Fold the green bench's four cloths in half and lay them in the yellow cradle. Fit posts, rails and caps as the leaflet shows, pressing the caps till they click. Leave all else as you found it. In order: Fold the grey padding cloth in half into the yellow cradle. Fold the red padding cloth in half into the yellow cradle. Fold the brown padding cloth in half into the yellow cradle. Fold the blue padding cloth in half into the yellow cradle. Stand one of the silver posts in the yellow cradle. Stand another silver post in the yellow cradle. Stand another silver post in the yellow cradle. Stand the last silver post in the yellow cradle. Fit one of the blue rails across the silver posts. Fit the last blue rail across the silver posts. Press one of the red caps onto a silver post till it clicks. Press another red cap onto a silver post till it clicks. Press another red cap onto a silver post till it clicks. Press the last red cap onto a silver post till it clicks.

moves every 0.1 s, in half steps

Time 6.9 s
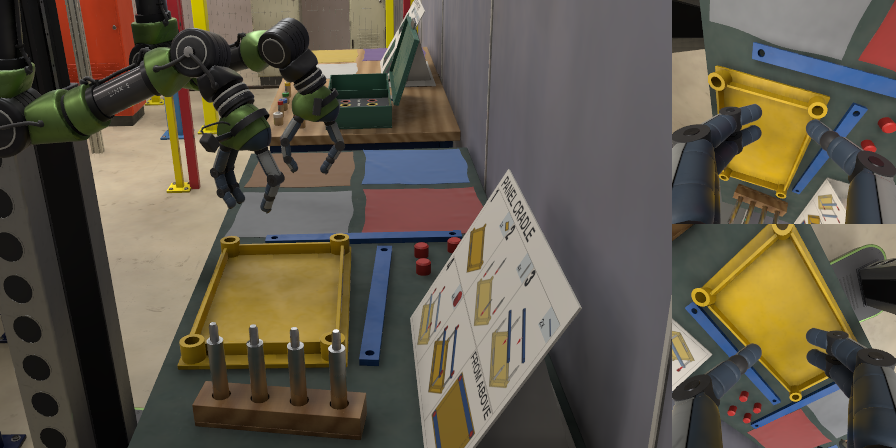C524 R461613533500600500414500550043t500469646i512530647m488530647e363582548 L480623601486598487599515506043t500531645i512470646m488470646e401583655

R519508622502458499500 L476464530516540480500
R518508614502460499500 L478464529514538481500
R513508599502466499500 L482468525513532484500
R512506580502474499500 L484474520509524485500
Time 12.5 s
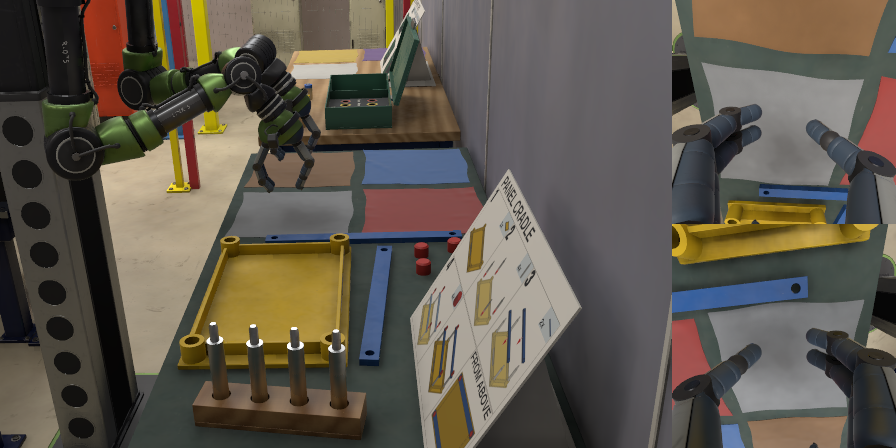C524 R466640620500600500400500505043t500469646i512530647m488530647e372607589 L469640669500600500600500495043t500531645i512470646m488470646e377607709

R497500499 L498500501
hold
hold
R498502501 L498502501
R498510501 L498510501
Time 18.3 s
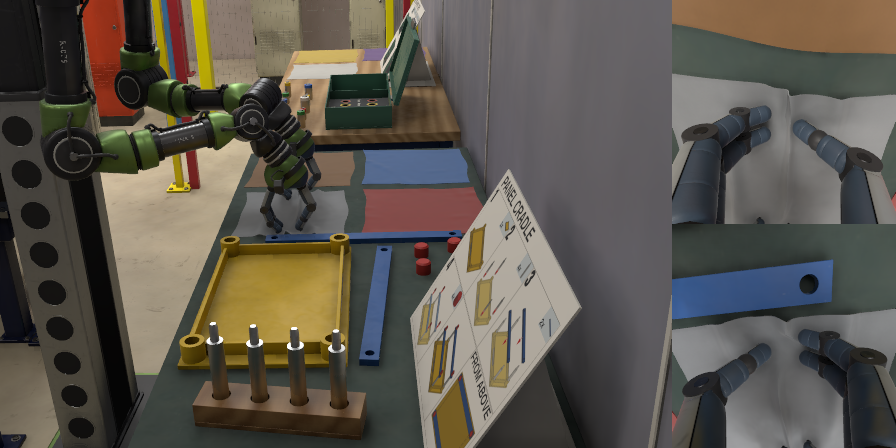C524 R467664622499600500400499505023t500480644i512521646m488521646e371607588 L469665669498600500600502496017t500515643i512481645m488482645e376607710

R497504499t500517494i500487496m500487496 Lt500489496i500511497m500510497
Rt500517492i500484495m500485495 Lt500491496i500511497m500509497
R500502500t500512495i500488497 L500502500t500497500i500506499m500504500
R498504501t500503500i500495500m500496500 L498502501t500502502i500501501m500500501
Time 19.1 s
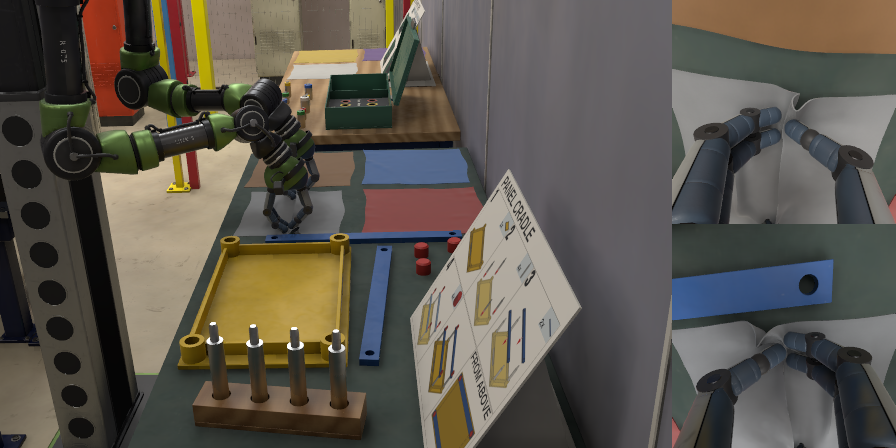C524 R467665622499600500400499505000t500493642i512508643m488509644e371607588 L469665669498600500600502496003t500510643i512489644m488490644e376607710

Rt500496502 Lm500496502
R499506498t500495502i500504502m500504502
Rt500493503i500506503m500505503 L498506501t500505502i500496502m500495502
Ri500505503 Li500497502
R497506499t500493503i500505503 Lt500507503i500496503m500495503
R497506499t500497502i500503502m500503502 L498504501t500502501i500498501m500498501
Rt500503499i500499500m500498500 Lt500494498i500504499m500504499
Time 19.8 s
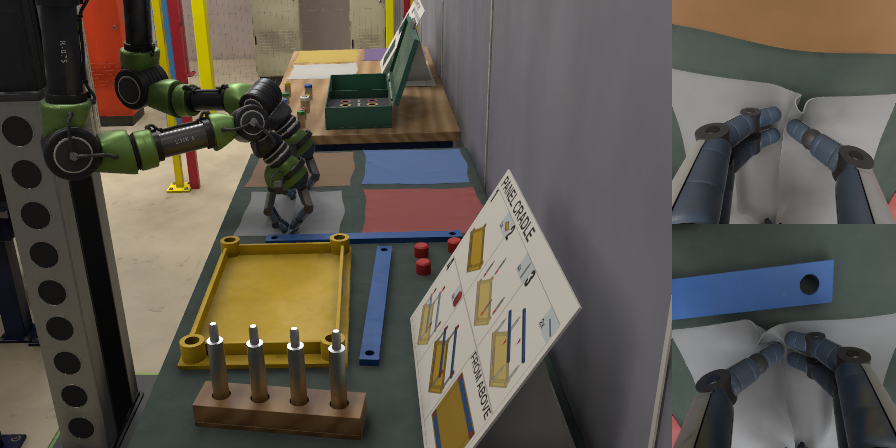C524 R467665622499600500400499505001t500491643i512509644m488510645e371607588 L469665669499600500600501496005t500511644i512489645m488489645e376607710

R497506499t500508497i500495498m500494498 Lt500486494i500509496m500510496
Li500510496m500510496
Rt500512494i500491496m500490496 Lt500485492i500514495m500513495
Rt500512494i500490497m500489496 L498506501t500485492
Rt500515491i500487495m500487494 Lt500484491i500514494m500514494
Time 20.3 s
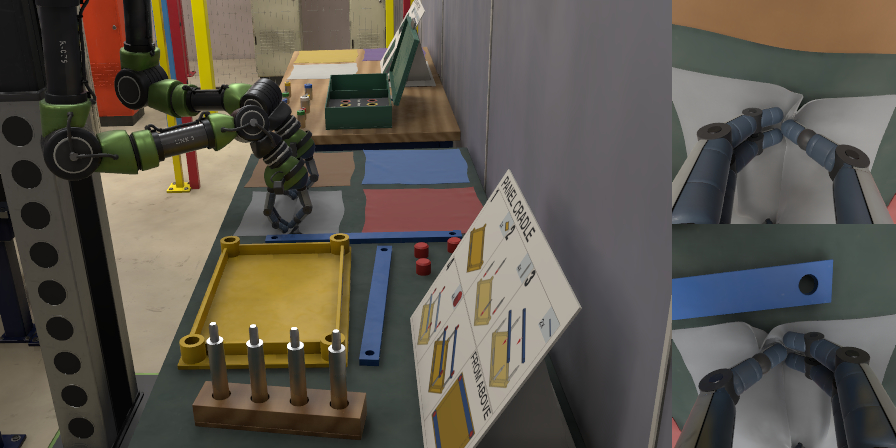C524 R467665622499600500400498505000t500494642i512508644m488507644e371607588 L469665669498600500600502496000t500506642i512491644m488493644e376607710

Rt500516491m500487494 Li500515494
Ri500487494m500487494 L498504501t500483491
Rt500516491
L498506501
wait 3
R499498498 L498498501
R499490498 L498490501
R499478498 L498478501
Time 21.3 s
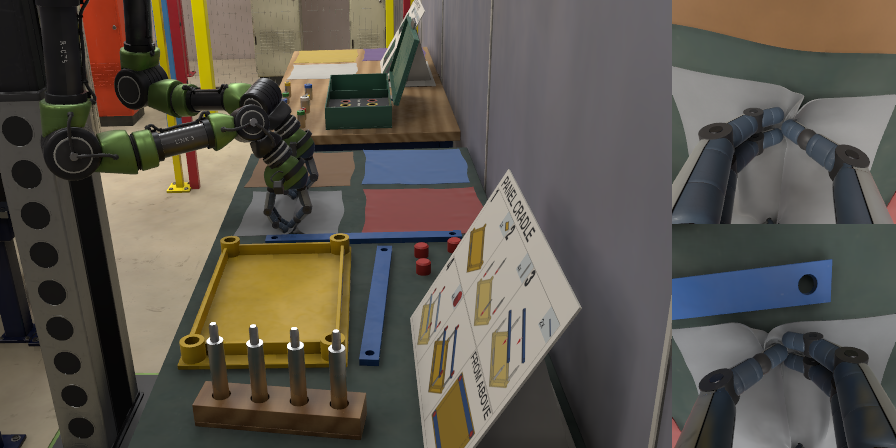C524 R467665622498600500400498505000t500495642i512507644m488506644e371607588 L469664669498600500600502496000t500506642i512492645m488493644e376607710

R499464498 L498466501m500514493
R497454499 L498456501
R497448499 L498450501
R497446499 L498446501
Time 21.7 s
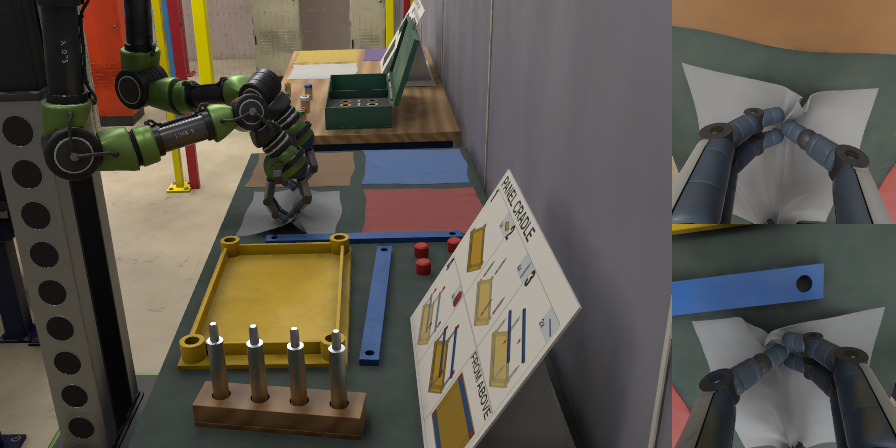C524 R467658622499600500400499505000t500495642i512507644m488506644e371607588 L469658669498600500600502496000t500506642i512492645m488493644e376607710

R499446498 L498444501
R499444498 L499444503m500514494
R499444498 L501444502
R497444499 L501444502
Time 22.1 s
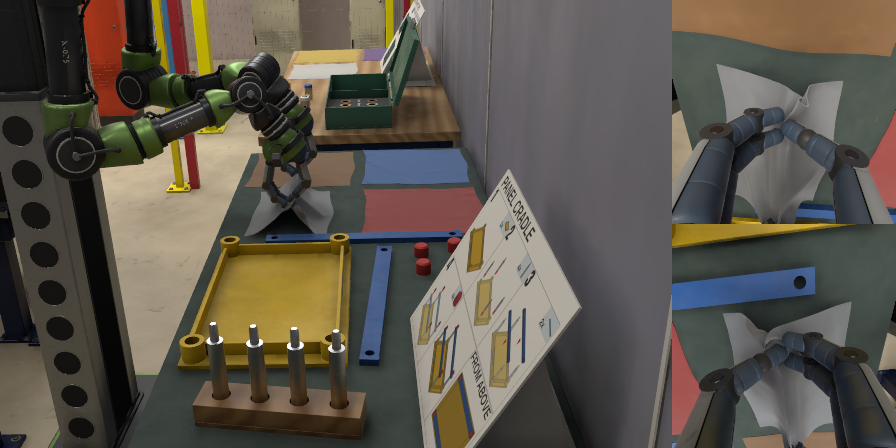C524 R467649622499600500400499505000t500495642i512507644m488506644e372607589 L469649669498600500600502496000t500506642i512492645m488493644e376607709

R497446499 L500444500t500482490i500515493
R497446499 L498446501
R499444498 L498446501
R499444498 L498446501
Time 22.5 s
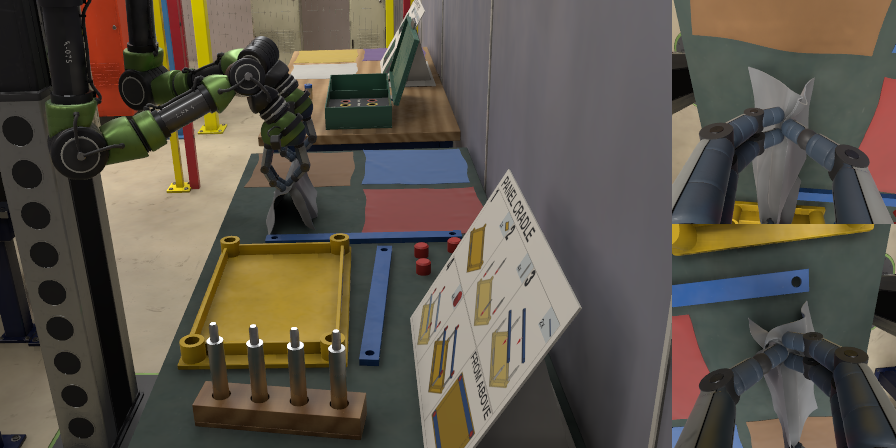C524 R467640622499600500400499505000t500495642i512507644m488506644e374607589 L469640669498600500600502496000t500506642i512492645m488494644e378607708

R499444498 L498444501
R497444499 L498444501
R497444499498498501500 L498444501
R497444499 L498444501
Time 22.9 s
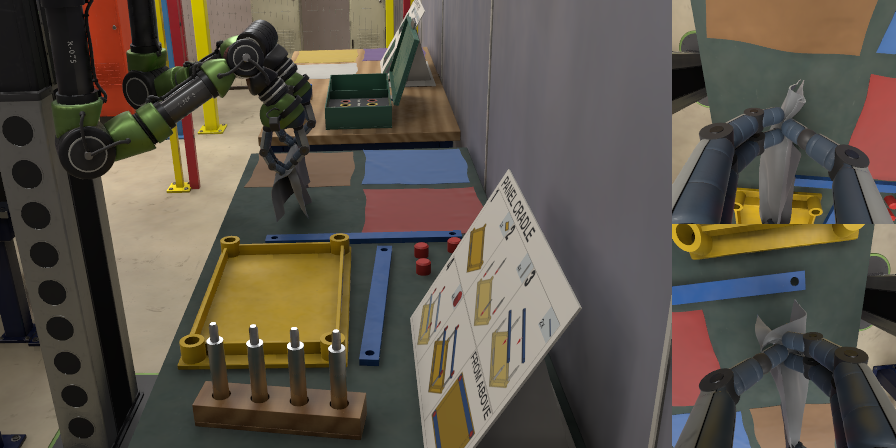C524 R467631622499600500400499504000t500495642i512507644m488506644e377608591 L469631669498600500600502496000t500506642i512492645m488494644e381608707

R497446499 L498444501
R497448499 L500448500
R497452499 L498454501
R497460499 L499462503
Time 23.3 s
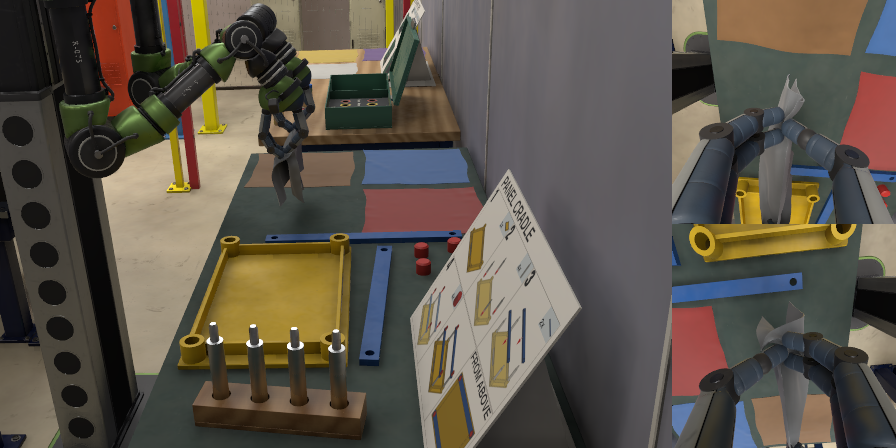C524 R467622622498600500400498504000t500495642i512507644m488506644e381608592 L469623669498600500600502496000t500506642i512492645m488494644e385608705

R497470499 L499470503
L498480501
R497490499
hold
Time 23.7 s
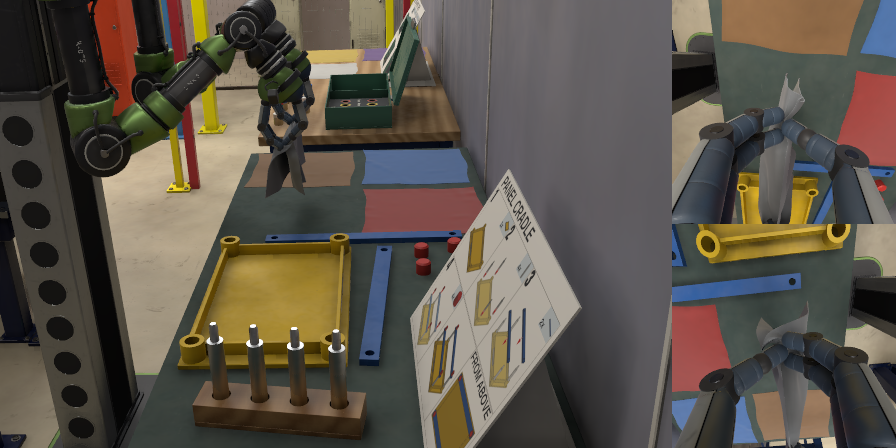C524 R467619622498600500400498504000t500495642i512507644m488506644e383608593 L469619669498600500600502496000t500506642i512492645m488494644e387608704

hold
hold
hold
hold
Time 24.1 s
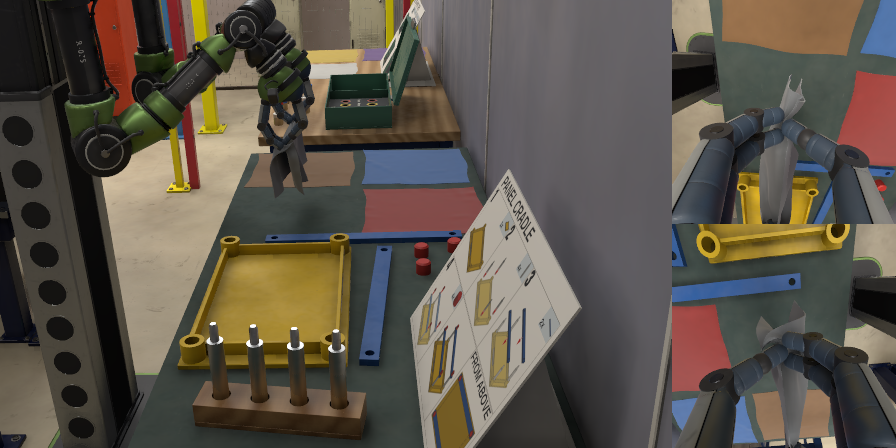C524 R467619622498600500400498504000t500495642i512507644m488506644e383608593 L469619669498600500600502496000t500506642i512492645m488494644e387608704

hold
hold
hold
hold
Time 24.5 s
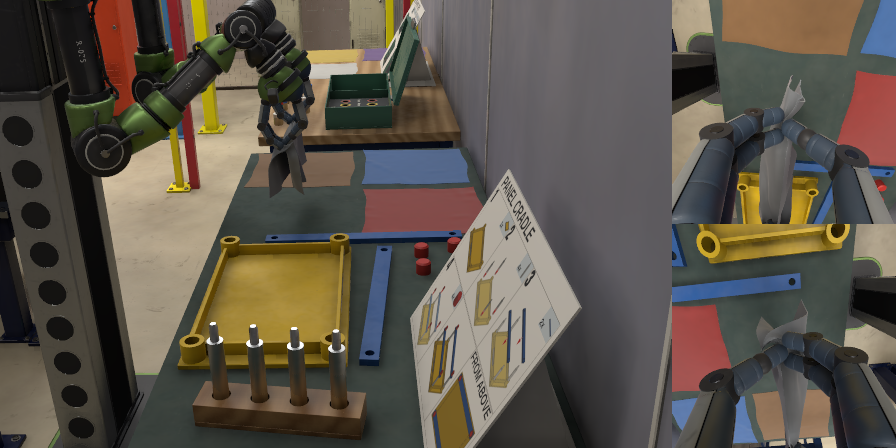C524 R467619622498600500400498504000t500495642i512507644m488506644e383608593 L469619669498600500600502496000t500506642i512492645m488494644e387608704

hold
hold
hold
hold
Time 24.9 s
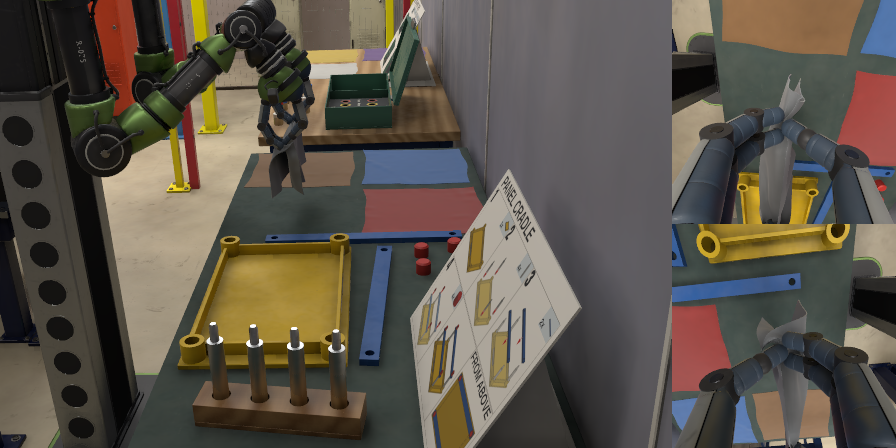C524 R467619622498600500400498504000t500495642i512507644m488506644e383608593 L469619669498600500600502496000t500506642i512492645m488494644e387608704

hold
hold
hold
B500499500
B499494500
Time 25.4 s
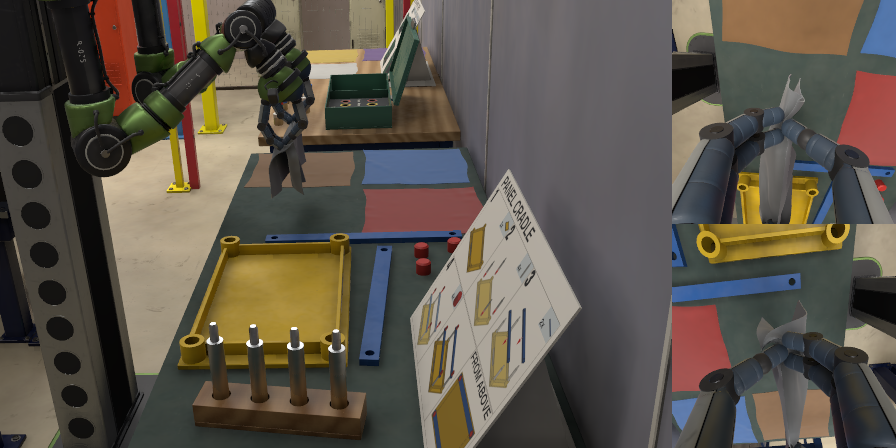C524 R467619622498600500400498504000t500495642i512507644m488506644e383608593 L469619669498600500600502496000t500506642i512492645m488494644e387608704

B498485500
B498475500
L497498493502500499500 B497465500
L499498492 B496457499
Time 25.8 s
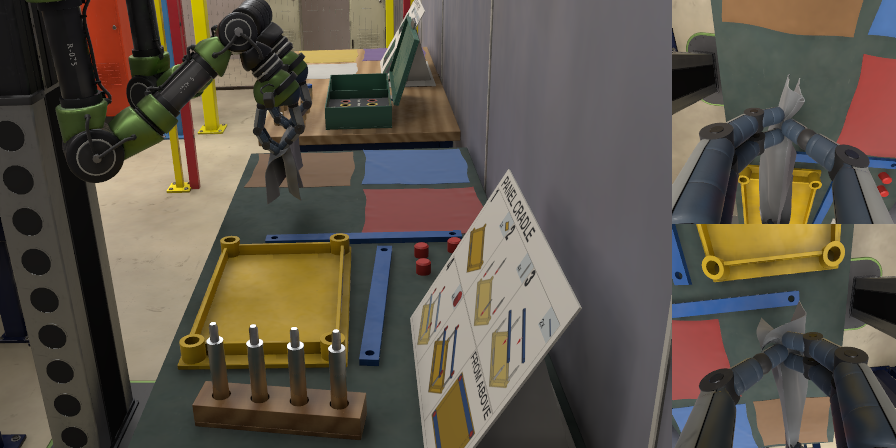C524 R465619611498600499400498504000t500495642i512507644m488506644e382608584 L467619658498600500600502496000t500506642i512492645m488494644e386608694

R499500492 B495449499
B494443499
B493437500
B493434500
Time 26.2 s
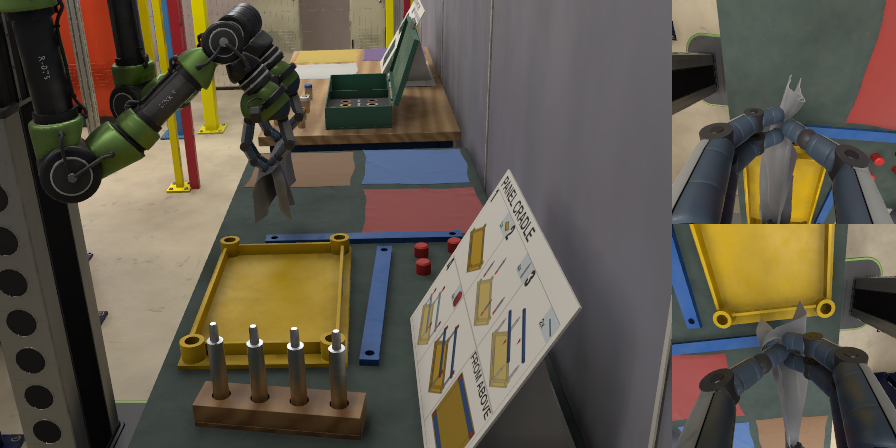C524 R462619586498600500400498504000t500495642i512507644m488506644e378608561 L464619634498600500600502495000t500506642i512492645m488494644e382608671

L497498499 B493431499
B493430499
B493430499
B494432500
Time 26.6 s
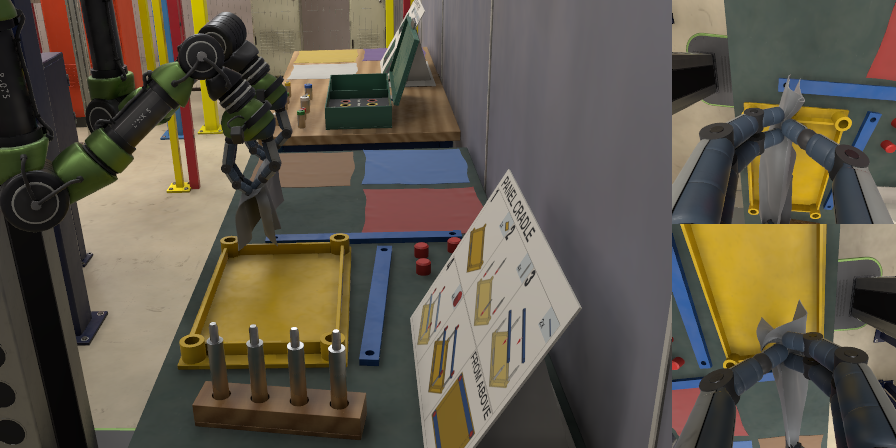C524 R457619557498600500400498504000t500495642i512507644m488506644e374608533 L459619604498600500600502495000t500506642i512492645m488494644e378608643

B494436499
B494440499
B494446499
B495453500
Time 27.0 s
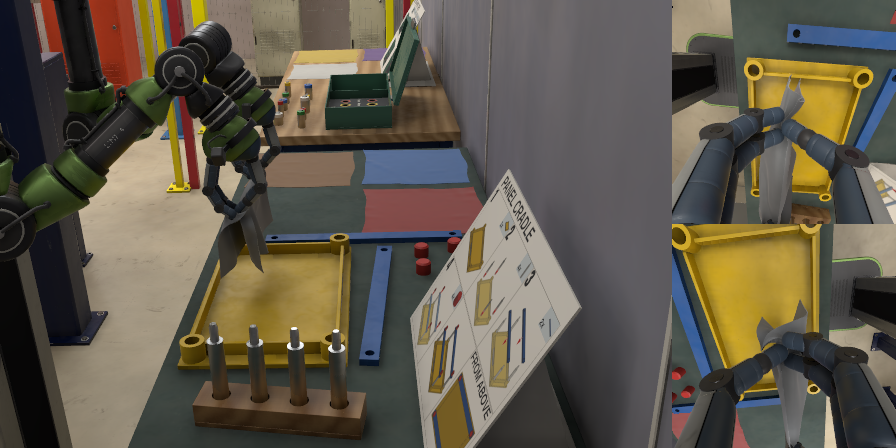C524 R454619535498600500400498504000t500495642i512507644m488506644e370608507 L456619582498600500600502495000t500506642i512492645m488494644e374608618

B496461500
B497470500
B498479500
B499489500
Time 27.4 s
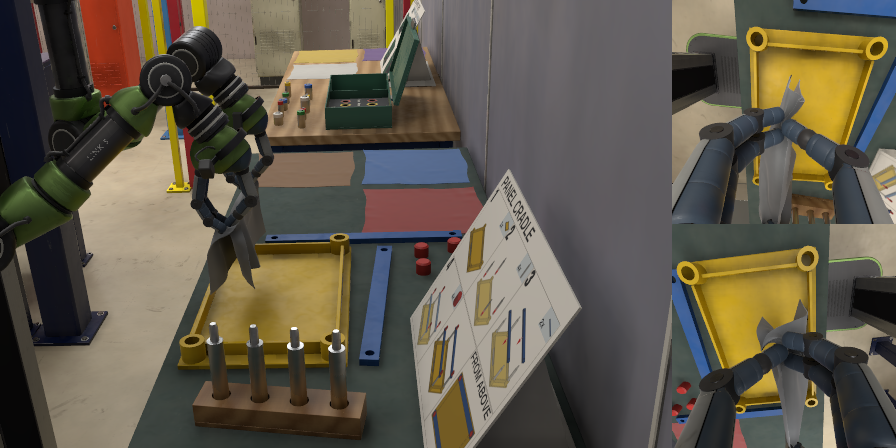C524 R452619521498600500400498504000t500495642i512507644m488506644e368608494 L454619568498600500600502495000t500506642i512492645m488494644e372608604

hold
hold
hold
hold
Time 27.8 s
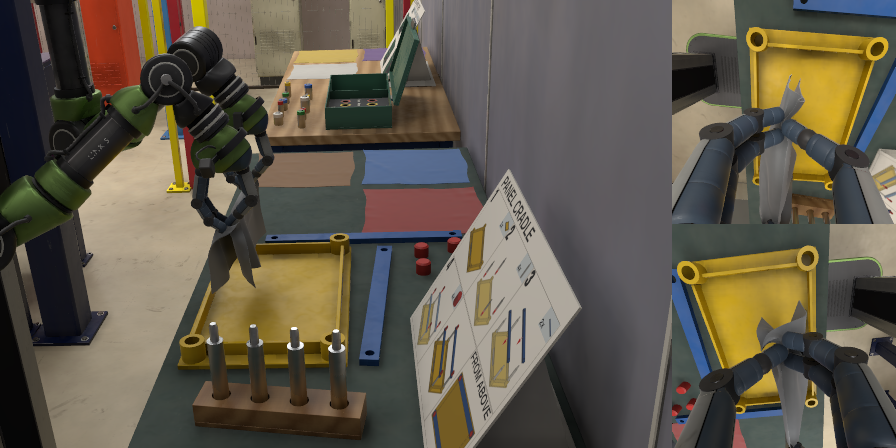C524 R452619522498600500400498504000t500495642i512507644m488506644e367608493 L454619569498600500600502495000t500506642i512492645m488494644e372608604

hold
hold
hold
R498498501
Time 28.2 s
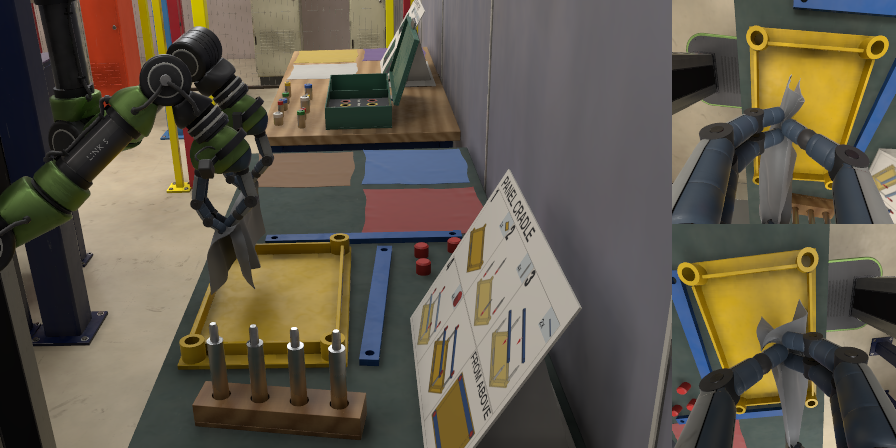C524 R452619521498600500400498504000t500495642i512507644m488506644e367608493 L454619568498600500600502495000t500506642i512492645m488494644e372608603

hold
hold
hold
R497500499
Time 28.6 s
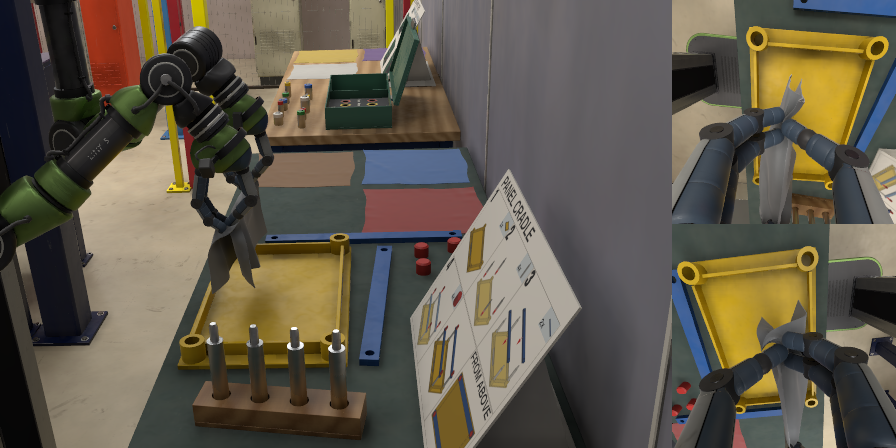C524 R452618521498600500400498504000t500495642i512507644m488506644e368608493 L454619568498600500600502495000t500506642i512492645m488494644e372608603

hold
hold
hold
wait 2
R493502499 L491502499
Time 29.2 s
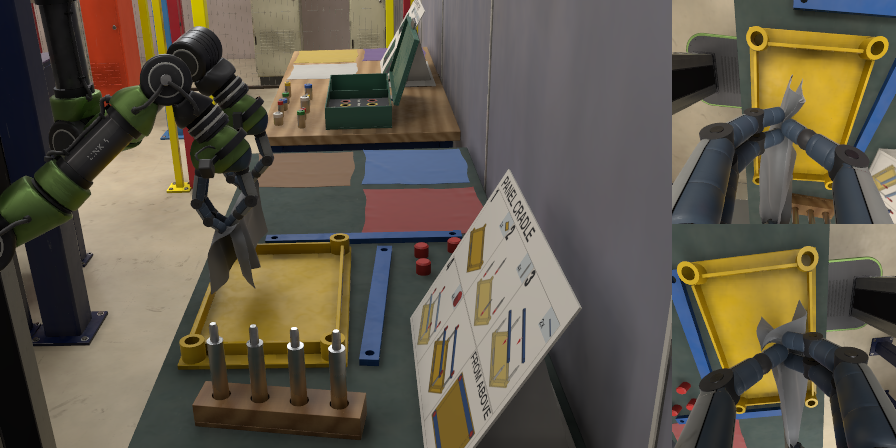C524 R452619521498600500400498504000t500495642i512507644m488506644e367608493 L454619568498600500600502495000t500506642i512492645m488494644e372608603

R486508497 L487506499
R479514496500498500500 L478514499500498500500
R474520496 L471520497
R472526496 L469526498500496500500
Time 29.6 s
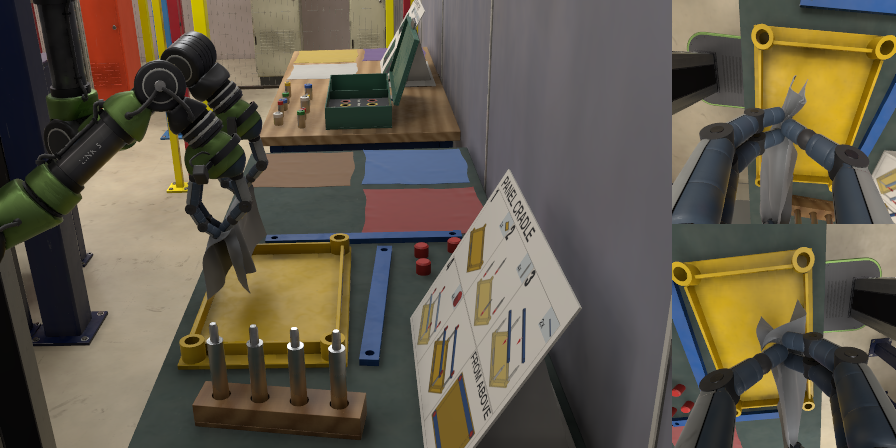C524 R449621521498600500400498504000t500495642i512507644m488506644e364608492 L450621568498600500600502496000t500506642i512492645m488494644e369608605

R472532496500498500500 L469530498
R477536497 L476534499
R484538498 L482536499
R490540498 L489540500
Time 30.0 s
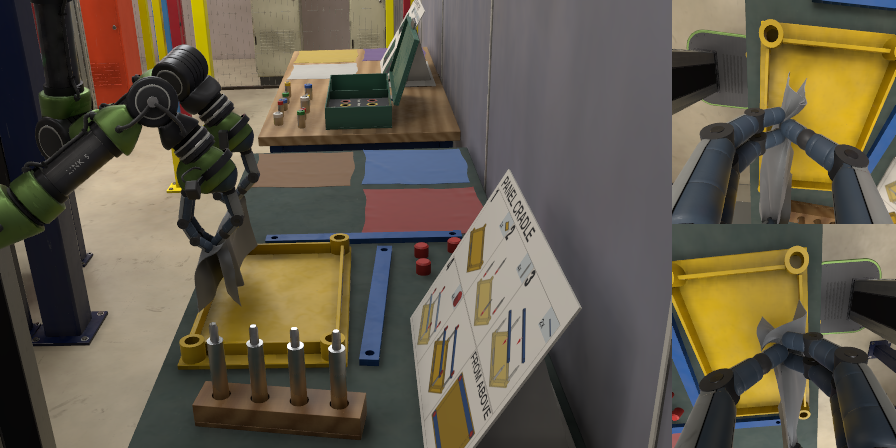C524 R445627521498600500400498503000t500495642i512507644m488506644e358607489 L447627567498600500600502497000t500506642i512492644m488495644e364607608

R497542499501500502500 L496540502501498502500
R501540497502500504500 L501540502
R506534498 L505536502500500504500
R514528496500500504500 L512528502500500504500
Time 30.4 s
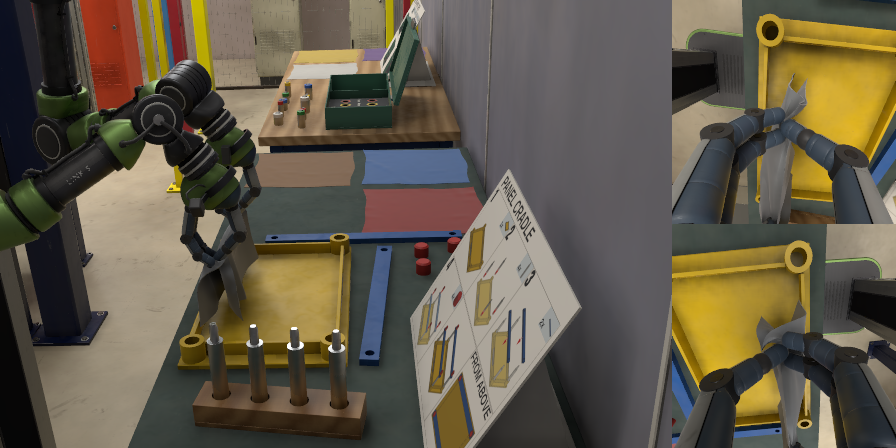C524 R446633521496600500400496503000t500495642i512507644m488506644e356607489 L447633567496600500600504497000t500506642i512492644m488495644e362607609

R521522498500500504500 L520522500500500504500
R532516498500500506500 L530518500500500504500
R539514499500500506500 L539516501500500506500
R544512497500500506500 L546514500500500506500
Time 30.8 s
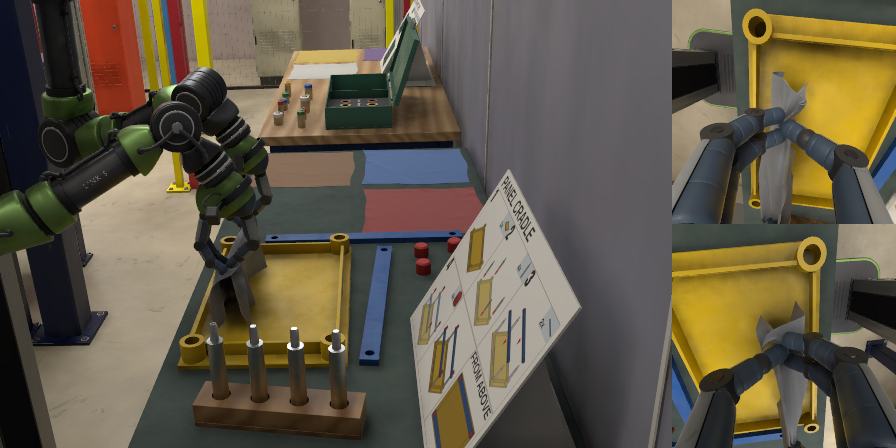C524 R451637521493600501400493503000t500495642i512507644m488506644e361608491 L452636567493600500600507497000t500506642i512492644m488495644e366608607

R547512498499500507500 L548512499500500506500
R548512495499500507500 L548512499500500506500
R544514497499500507500 L546512500500500506500
R542516496500500506500 L541516500500500506500
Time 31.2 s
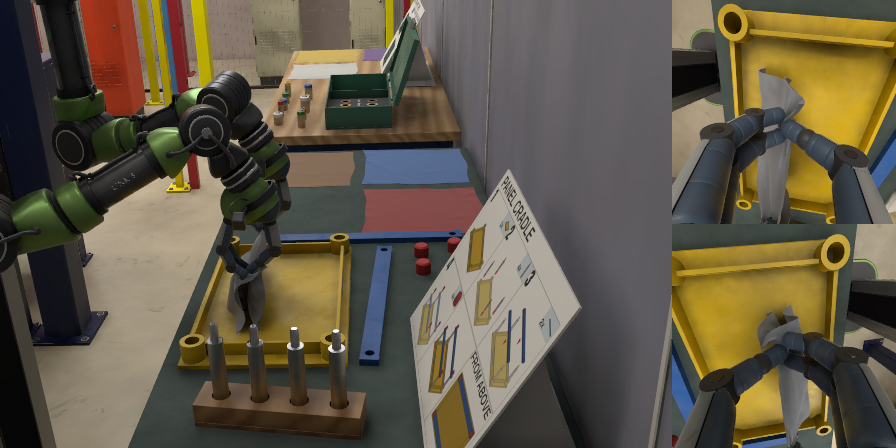C524 R459639520488599500401488503000t500495642i512507644m488506644e369608494 L460639567489599500599511497000t500506642i512492644m488495644e374608603

R540518496500500506500 L539518501500500506500
R538518497500500506500 L538520502501500508500
R536520498500500506500 L537520500501500508500
R536520498501500508500 L535520500501500508500
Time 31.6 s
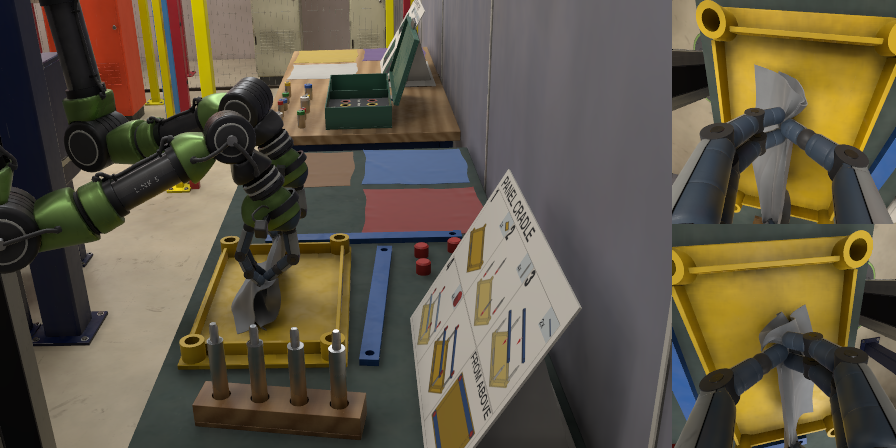C524 R466642520484599501401484502000t500495642i512507644m488506644e376607496 L467642566484599501599516497000t500506642i512492644m488495644e381607600

R535522496499500509500 L535522500500500506500
R533522497499500509500 L535524500499500507500
R533524497499500507500 L535524500499500507500
R533524497500502506500 L535524500499500509500
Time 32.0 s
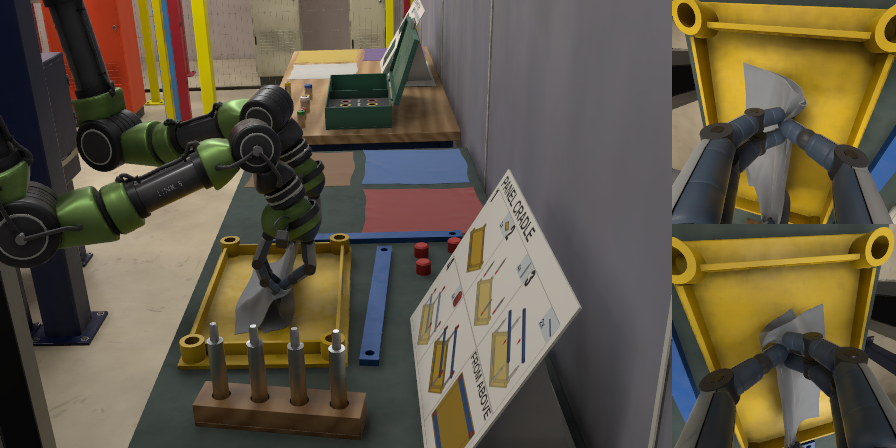C524 R472646520479598500402479502000t500495642i512507644m488506644e383606498 L473646566479598500598521497000t500506642i512492644m488495644e387607597

R533524497500502506500 L533524501501498508500
R532526498501500508500 L533526501501500508500
R532528498499500509500 L530528500500500506500
R532528498 L530528500500500506500
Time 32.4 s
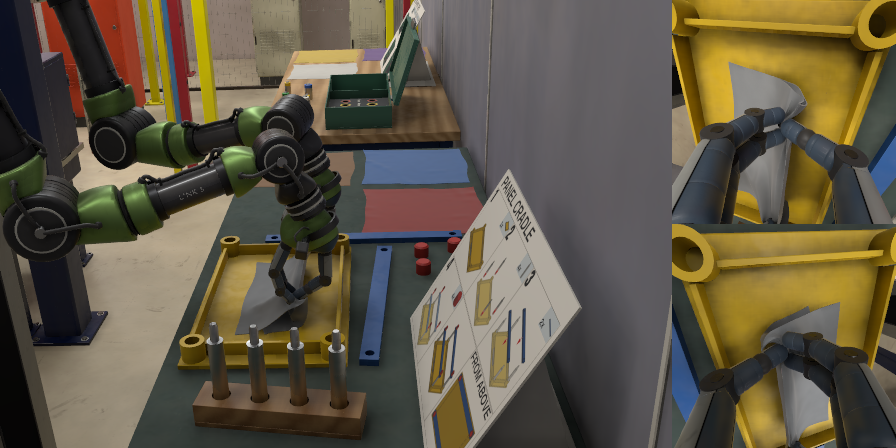C524 R477651519474597501403474503000t500495642i512507644m488506644e390605499 L478651566475597501597526497000t500506642i512492644m488495644e394605595

R529528496499500507500 L529528501500500506500
R527526497500500506500 L527526502500500506500m500512494
R523524497500500506500 L525524503500500506500
R518520497 L520520502
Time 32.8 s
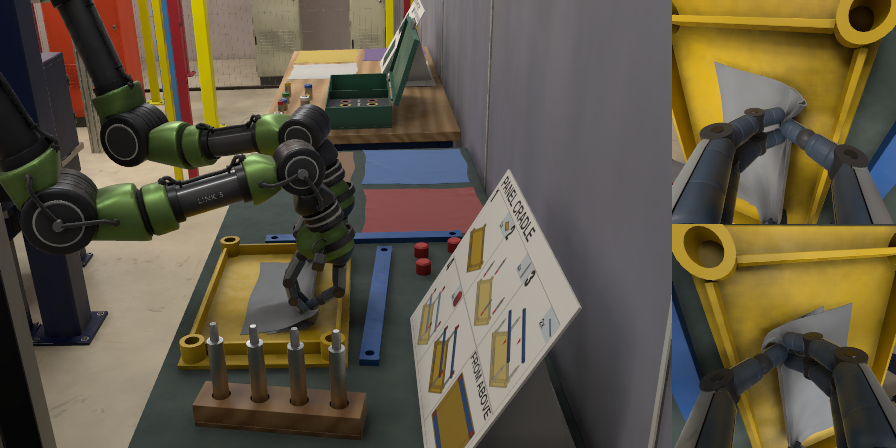C524 R482655519470595501405470503000t500495642i512507644m488506644e396603500 L483655566470596501595530497000t500506642i512492644m488496644e400603594

R514516498500500504500 L516516502500500504500
hold
hold
R499500498 L499500503
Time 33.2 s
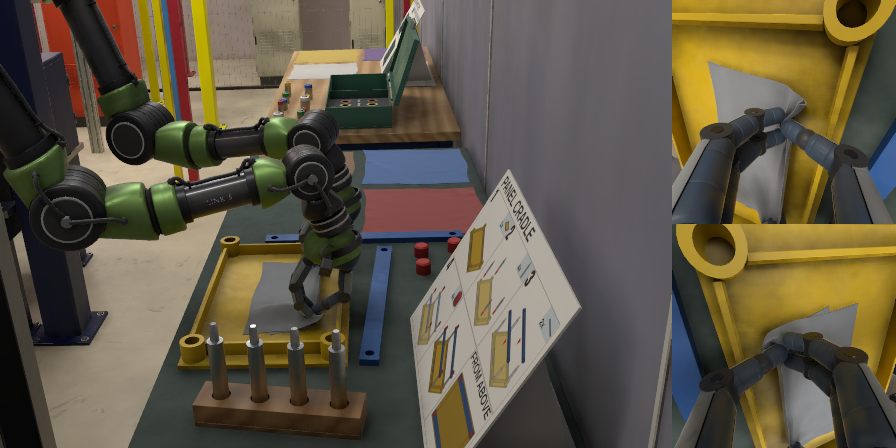C524 R483657519469595501405469503000t500495642i512507644m488506644e399602500 L485657566469595501595531497000t500506642i512492644m488496644e403602593

hold
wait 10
R496492500501500497500 L494492502501498497500
R489482500500500496500 L489482505500498496500
R481470501501500491500 L483470505501498493500
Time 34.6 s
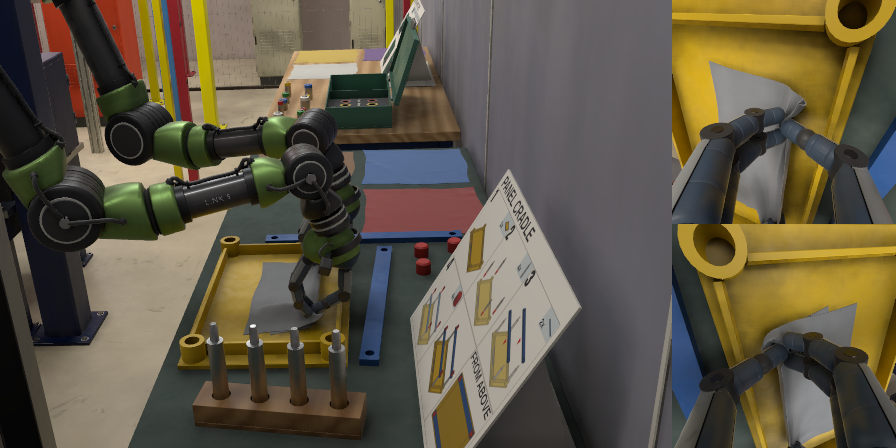C524 R483656519470595501405470503000t500495642i512507644m488506644e399602500 L484656566470595501595530498000t500506642i512492644m488496644e402603593

R475460502500500489500 L475460508501500491500
R468452502499500487500 L469454509500500489500
R464448502499500487500 L465448510499500487500
R460446502499500487500 L461448510501500487500
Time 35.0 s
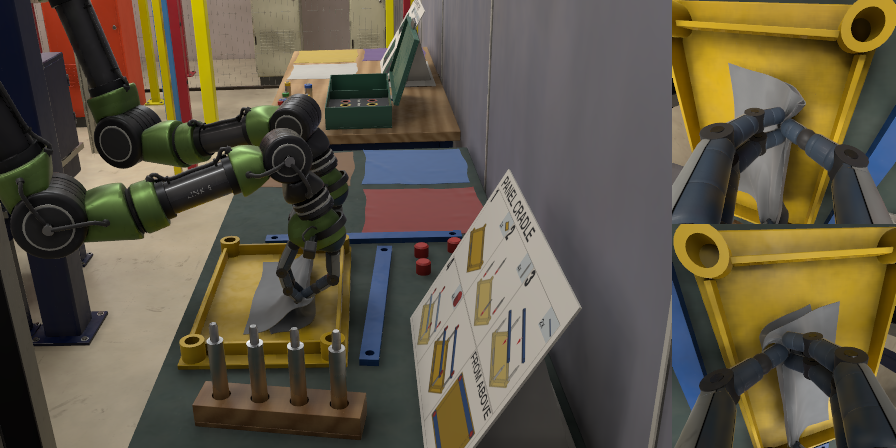C524 R479649520476597501403476503000t500495642i512507644m488506644e392604499 L480649567476597500597524498000t500506642i512492644m488495644e396605595

R458448503499500487500 L458446509501500487500
R455448502499500487500 L453448507501500487500
R452448501499500487500 L450448506501500487500
R447452498499500487500 L448452505500500489500
